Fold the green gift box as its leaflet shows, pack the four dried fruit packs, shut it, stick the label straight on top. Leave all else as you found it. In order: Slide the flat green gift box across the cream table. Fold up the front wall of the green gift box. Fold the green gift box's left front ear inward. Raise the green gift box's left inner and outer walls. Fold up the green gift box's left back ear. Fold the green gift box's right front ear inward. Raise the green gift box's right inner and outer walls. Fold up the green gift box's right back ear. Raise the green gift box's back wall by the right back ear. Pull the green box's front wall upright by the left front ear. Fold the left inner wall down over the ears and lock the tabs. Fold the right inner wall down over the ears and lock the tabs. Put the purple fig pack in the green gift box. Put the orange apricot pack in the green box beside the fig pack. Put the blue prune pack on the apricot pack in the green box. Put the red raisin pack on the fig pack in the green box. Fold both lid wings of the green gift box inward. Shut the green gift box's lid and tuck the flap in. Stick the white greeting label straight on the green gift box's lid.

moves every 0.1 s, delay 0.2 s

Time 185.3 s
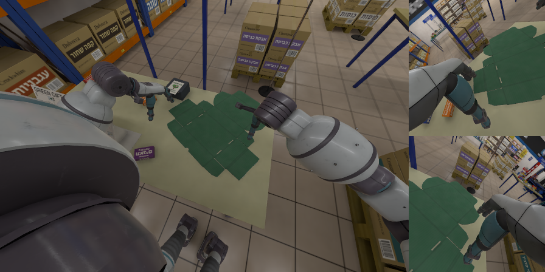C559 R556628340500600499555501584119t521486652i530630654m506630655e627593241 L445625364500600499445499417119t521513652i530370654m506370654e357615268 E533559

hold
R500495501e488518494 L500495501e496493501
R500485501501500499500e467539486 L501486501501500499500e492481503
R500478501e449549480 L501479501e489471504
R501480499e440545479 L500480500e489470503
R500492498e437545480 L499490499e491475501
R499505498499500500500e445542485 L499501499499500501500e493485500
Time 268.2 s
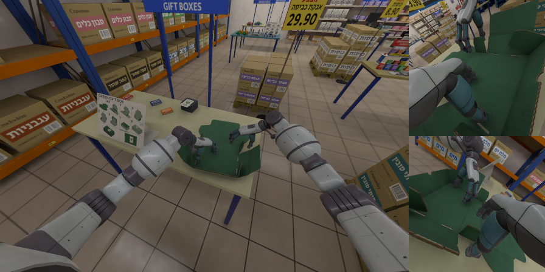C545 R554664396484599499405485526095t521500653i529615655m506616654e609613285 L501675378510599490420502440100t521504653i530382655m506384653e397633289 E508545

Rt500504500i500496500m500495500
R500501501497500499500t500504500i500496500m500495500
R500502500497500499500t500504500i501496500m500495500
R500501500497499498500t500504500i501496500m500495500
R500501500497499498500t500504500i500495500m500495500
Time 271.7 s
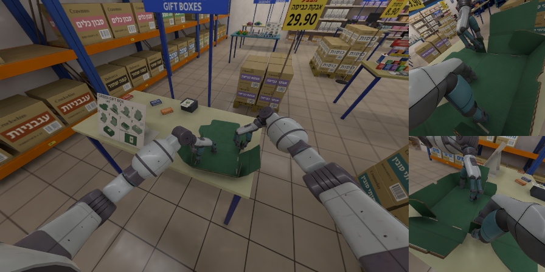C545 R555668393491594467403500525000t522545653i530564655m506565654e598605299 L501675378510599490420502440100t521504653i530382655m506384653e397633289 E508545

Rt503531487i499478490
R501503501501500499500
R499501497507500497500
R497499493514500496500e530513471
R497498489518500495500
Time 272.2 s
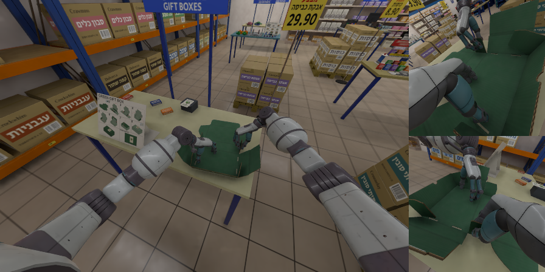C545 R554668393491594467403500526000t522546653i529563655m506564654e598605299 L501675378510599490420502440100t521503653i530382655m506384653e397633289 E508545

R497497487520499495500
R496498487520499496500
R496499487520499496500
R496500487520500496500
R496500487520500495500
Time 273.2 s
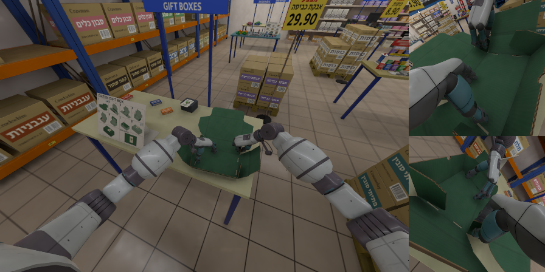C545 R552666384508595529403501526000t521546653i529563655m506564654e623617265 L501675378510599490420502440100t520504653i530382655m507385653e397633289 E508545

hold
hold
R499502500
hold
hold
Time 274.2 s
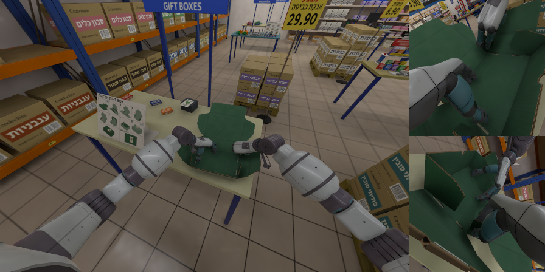C545 R550667380514585550403500526000t521546653i529563655m506564654e626620255 L501675378510599490420502440100t521505653i530382655m507385653e397633288 E508545

R495514488512499497500i499477489m500493497
hold
hold
hold
hold
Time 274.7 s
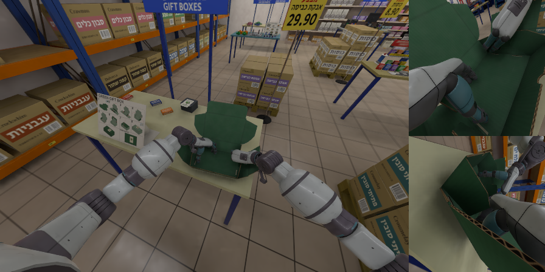C545 R549670376518571568403500525000t521546653i530563655m505563653e627626241 L501675378510599490420502440100t520504653i530382655m506385653e397633289 E508545

R499506498500500499500 L501505501t501488501i500507500m499504501
R499506497502501499500 L502495501t502477501i500514500m499508501
R499505496503501499500 L502483502t502466500i500521500m500512501
R500505495503501499500 L501471501t502467497i500521499m500513500
R500504496502501499500 L499458500t502472495i500521498m500516499
L497453498500501500500t499508500i500499500m500500501
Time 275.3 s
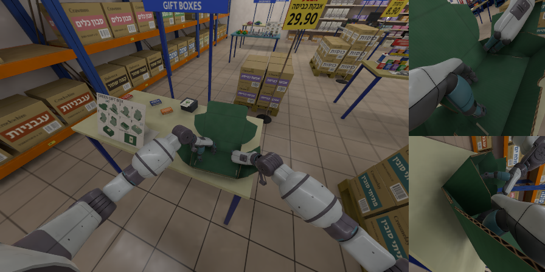C545 R549669375519568570404500527000t521546653i530563655m505563653e626628237 L501672377509599488420500440069t522483654i530396655m506392654e397632289 E508545

L494456496503504501500t498513502i500497501m500499501
R500505499t505531487 L491468493506508501500t498511502i500498501m500500501
L492484493506508501500t500498500i500505500m500507500
Lt500495500i500506500m500510500
Li500505500m500511500
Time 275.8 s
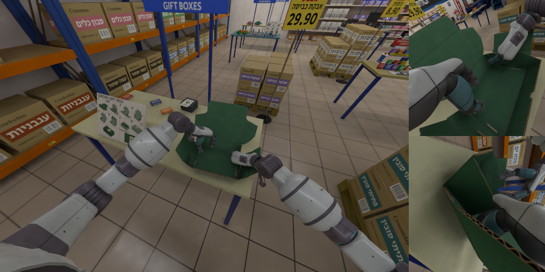C545 R549669374521567572404500527000t521546653i530563655m505563654e625629236 L499652376508599492417502445051t521475653i530407655m506400655e392626294 E508545

Lt501491498i500507498m500502499
Lt502478494i500515496m500504498
R500501501500500500500 L500500500500500500500t503468490i500520494m500507497
Lt502475492
R500501500 Lt501488496i500508498m500507499
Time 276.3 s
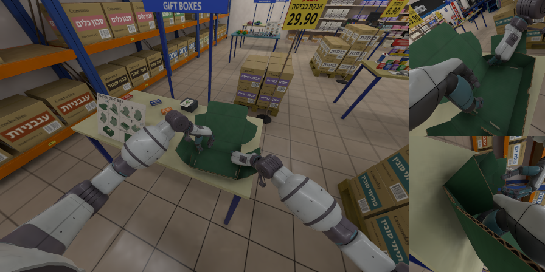C545 R549669374521567572404500527000t521546653i530563655m505563654e625629236 L498650376507600495415504448027t522463651i530419653m506410654e391625293 E508545

Lt500496499i500504499m500505500
L500502500m500505500
Lt498526507i500484504m500494503
hold
Lt498523505
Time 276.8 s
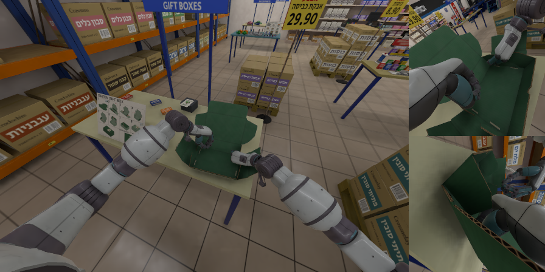C545 R549669374521566572404500527000t521546653i530563655m505564654e625629236 L498650375507600495415504448000t523444647i530430651m506421652e390625293 E508545

hold
R500503499 L499501499501501500500t500503500i500499500
R500505497 L495501496505505501500
R500507495499500500500 L490501493509509502500
L487500490512511502500
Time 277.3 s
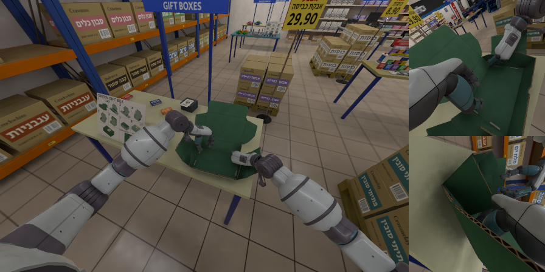C545 R549669374520566572404500527000t521546653i530563655m505564654e625629236 L498650375507600495415504448036t521470653i530414655m506414655e390625293 E508545

L487499489513512502500
L486499488513513502500
L486498489513513502500
L486499489513513502500
L486501489513513502500
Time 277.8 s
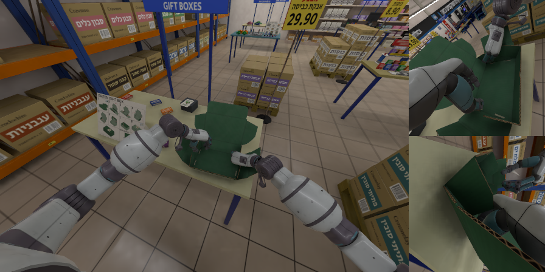C545 R549669374520566572404500527000t521546653i530563655m505563654e625629235 L492649372505599514406510466036t521470653i530414655m506414655e380623288 E508545

Ri498476488m501494497 L485506489513513502500
L485511489513514502500
L485514489513514502500
L485515489513513501500
L485515489513513501500
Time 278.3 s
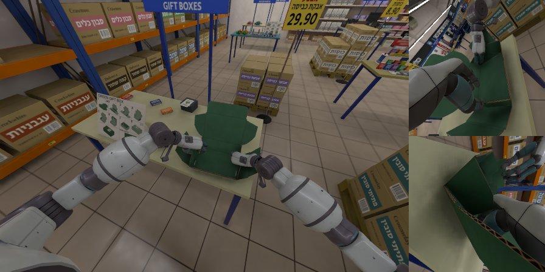C545 R549669374520566572404500527000t521546653i530563655m505563653e625629235 L485650367508593536401511492036t521470653i530414655m506414655e368618279 E508545

L486514491512512502500
L492509495508507501500
hold
L500500500500500500500
hold
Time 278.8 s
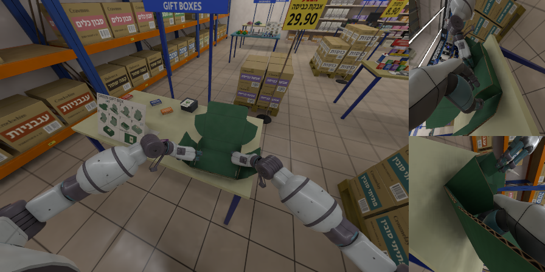C545 R549669374520566572404500527000t521546653i530563655m505563653e625629235 L478656363515584552401509514036t521470653i530414655m506414655e358613271 E508545

hold
hold
L501501501
L501502501
L501502501
hold
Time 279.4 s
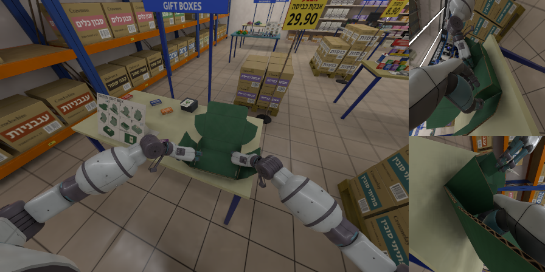C545 R549669374521566572404500527000t521546653i530563655m505563653e625629235 L478656362515584552401509514036t521470653i530414655m506414655e358613271 E508545

hold
Lm500501500
L500502501500501500500t500496500i500504500m500504500
L500504502t500495500i500505500m500505500
L501505503500501500500i500505500m500505500
Rt505532486m501495498 L501505504500501501500t500496500i500505500m500505500
L501505504t500497500i500505500m500505500
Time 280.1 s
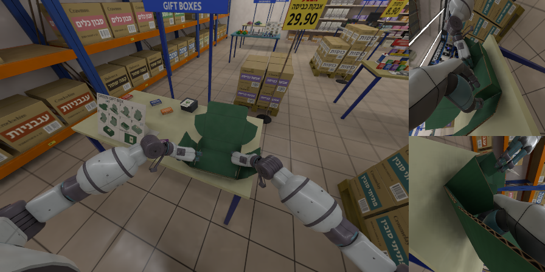C545 R549669374521566572404500528000t521546653i530563655m505563653e625629235 L478657363515584552401509515030t521468653i530417655m506417655e358613271 E508545

L500505503500501500500t500497500i500505500m500505500
L500505502500501500500t500497500i500505500m500505500
L500505503500501500500t500496500i500505500m500505500
L501505503500501500500t500496500i500505500m500505500
L501505503500501500500t500496500i500506500m500505500
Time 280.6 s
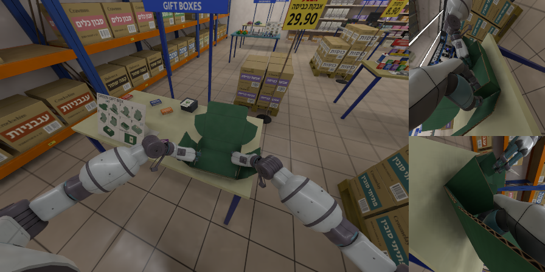C545 R549669374521566572404500528000t521546653i530563655m506564654e625629235 L478659364516584552402508516018t521463653i530424655m506425655e359614272 E508545

Lt500496500i500506500m500505500
Lt500496500i500506500m500506500
Lt500496500i500505499
Lt500496500
Lt500499500
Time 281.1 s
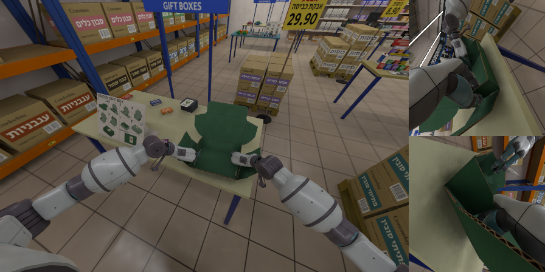C545 R549669374521566572404500528000t521546653i530563655m506564654e625629235 L479661365516584552402508517004t522457653i530433655m506433655e360614272 E508545

L501501501499501501500t501488496i499508497m500504497
L504502504496504504500t502477491i499516493m500508495
L507503507491508507500t503469486i499521490m501511494
L508503510488510509500t504471487
R500505499 L509504510487510509500
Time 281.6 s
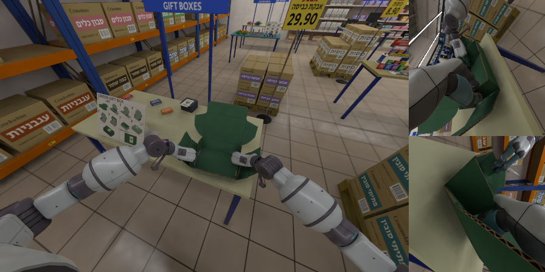C545 R549669374521566572404500528000t521546653i530563655m506564654e625629236 L479661366516585550402506519000t522454653i529436654m506436654e361614275 E508545

R500507498501500499500 L509504510486509508500
R499508496504500498500 L508505510485508508500
R499509494505500498500 L507506511484506507500
R499509494506500498500 L506507511484505507500
R498510495506501498500 L506508511483504507500
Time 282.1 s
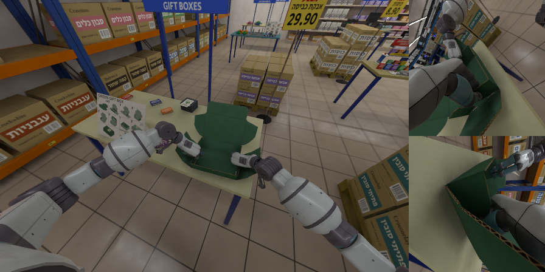C545 R549670373521564574404500528000t521546653i530563655m506564654e624630234 L483664369509596528406499535000t522453652i529436654m507436654e373613292 E508545

R498510495506501498500 L505507510484502506500
R498510495505501498500 L503505507489501504500
R499509494505500498500t506532486i498475488m500496499
R498508495
Rt504531486i498478489m501491495
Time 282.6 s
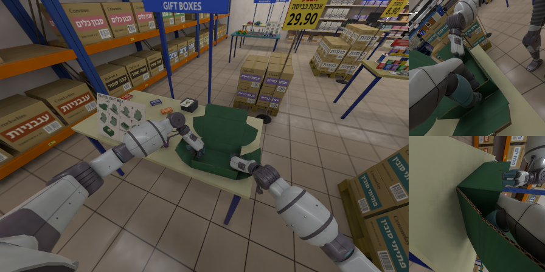C545 R548671372524554581404500529000t521546653i530563655m506563653e620635226 L485667373501600502409500541000t522453652i529436654m507436654e388612305 E508545

L501502501
R500508498
hold
R499509498502500499500
R499511497503500499500
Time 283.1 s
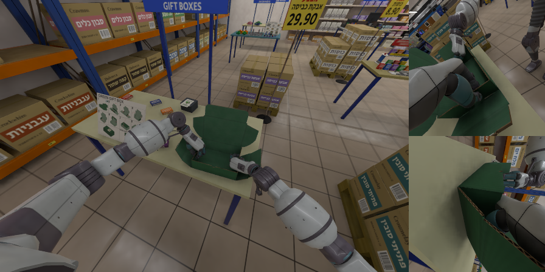C545 R548672371525553581404500529000t521546653i531563655m507563653e619636225 L485667373501600502409500541000t522453652i529436654m507436654e388612306 E508545

R499513497504501499500
R499515496505501498500
R499516497
hold
hold
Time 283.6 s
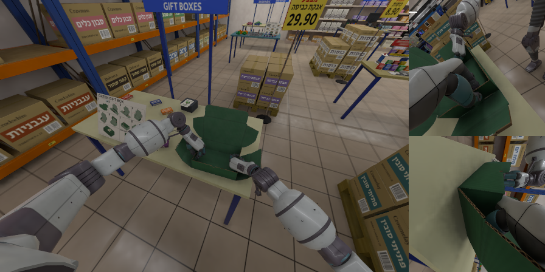C545 R548672371526553581405500531000t521546653i531563655m507563653e618638225 L485667373501600502409500541000t522453652i529436654m507436654e388612306 E508545

R500515498
hold
hold
R500516499505500498500
R500516499503500499500
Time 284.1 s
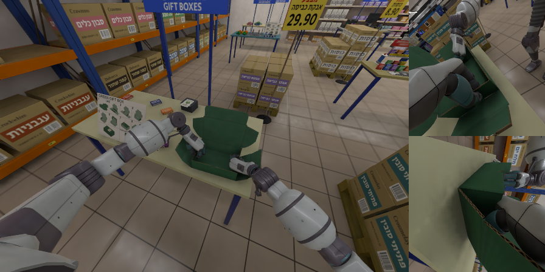C545 R548672371526554580405500531000t521546653i531563655m507563653e618637225 L485667373501600502409500541000t522453652i529436654m507436654e388612306 E508545

R500517500502500499500
R500517500502501499500
hold
R501516500503500499500
hold
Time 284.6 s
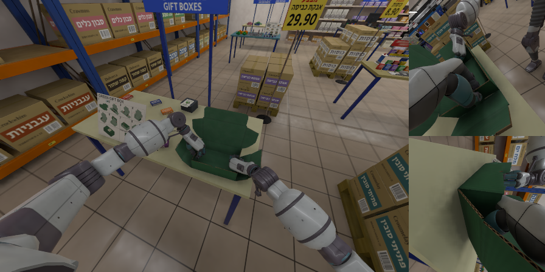C545 R548673370526556579405500531000t521546652i531563655m507563652e618637225 L485667373501600502409500541000t522453652i529437654m507436654e388612306 E508545

hold
Lt502477491i500515494m500507497
Lt501492498i500505498m500503499
Lt500501500i499500500m500499500
L501502502i499499500
Lm500499500
